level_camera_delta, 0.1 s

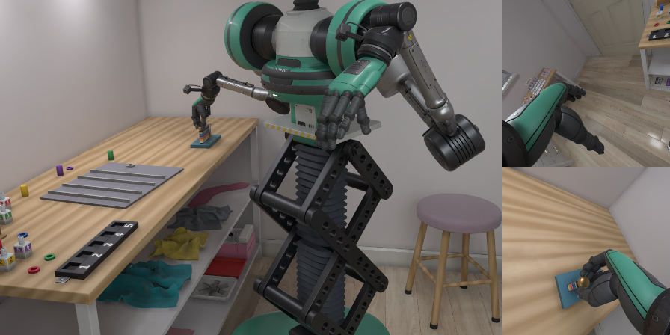R -220 492 2061, 1 100 0, -52 0 85, 20, tips 15 30 124, 24 64 125, 6 66 124, -9 40 59, -22 41 53. L 157 244 916, 0 100 0, 79 0 62, 96, tips 15 12 123, 21 -106 124, 4 -106 125, -13 -107 122, -28 -104 102. Base. Camera 576, -1 31 95, 100 4 0

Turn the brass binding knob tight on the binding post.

R501499501500447501504t500499500i500502500m500502500r500500500l500500500 L500500500 B500500500
